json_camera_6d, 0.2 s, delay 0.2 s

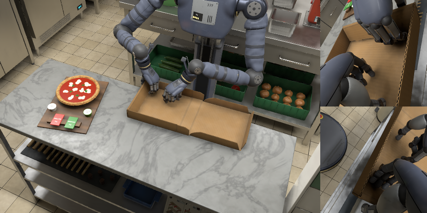R -63 -108 1645, -33 53 78, 84 55 -2, 42, tips 15 17 125, 21 76 125, 5 73 124, -12 77 122, -28 78 110. L 61 -35 1596, -1 69 72, 94 -23 24, 30, tips 15 -16 124, 15 -78 125, 6 -44 74, -10 -40 66, -21 -39 59. Base. Camera 1149, 1 -69 -72
{"right": {"position": [-0.063, -0.108, 1.645], "rotation": [0.437, -0.651, 0.621, 0.837, 0.546, -0.018], "gripper": 0.042, "thumb": [0.015, 0.017, 0.125], "index": [0.021, 0.076, 0.125], "middle": [0.005, 0.073, 0.124], "ring": [-0.012, 0.077, 0.122], "little": [-0.028, 0.078, 0.110]}, "left": {"position": [0.061, -0.035, 1.596], "rotation": [-0.331, -0.685, 0.649, 0.943, -0.234, 0.235], "gripper": 0.030, "thumb": [0.015, -0.016, 0.124], "index": [0.015, -0.078, 0.125], "middle": [0.006, -0.044, 0.074], "ring": [-0.010, -0.040, 0.066], "little": [-0.021, -0.039, 0.059]}, "base": [0.000, 0.000, 0.000]}

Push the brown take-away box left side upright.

{"right": {"position": [-0.070, -0.104, 1.645], "rotation": [0.442, -0.648, 0.620, 0.821, 0.571, 0.012], "gripper": 0.033, "thumb": [0.015, 0.025, 0.125], "index": [0.021, 0.069, 0.125], "middle": [0.004, 0.075, 0.125], "ring": [-0.012, 0.069, 0.122], "little": [-0.028, 0.073, 0.110]}, "left": {"position": [0.061, -0.021, 1.609], "rotation": [-0.336, -0.685, 0.647, 0.942, -0.237, 0.238], "gripper": 0.016, "thumb": [0.018, -0.025, 0.124], "index": [0.015, -0.076, 0.126], "middle": [0.006, -0.043, 0.073], "ring": [-0.010, -0.040, 0.066], "little": [-0.021, -0.039, 0.059]}, "base": [0.000, 0.000, 0.000]}
